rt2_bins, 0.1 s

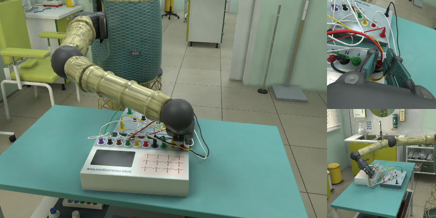R 832 54 116, -61 30 -73, 44 90 0, 19. Camera 1601 -224 664, -85 23 -48, 25 97 2

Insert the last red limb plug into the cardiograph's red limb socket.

0 132 126 133 128 128 128 212
